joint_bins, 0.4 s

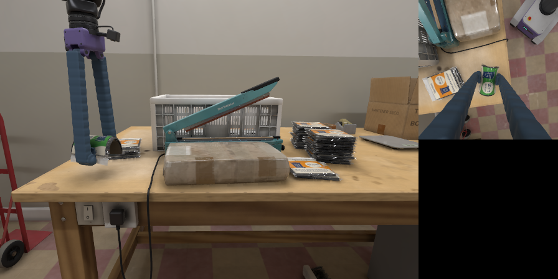R joints 8 67 55 0 58 -37, 954 -125 818, 0 0 -100, -50 87 0, 61. Torso joints 223. Camera 323 93 997, 67 -71 -23, -72 -69 1

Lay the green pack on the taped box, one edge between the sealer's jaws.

139 104 158 128 123 165 81 128
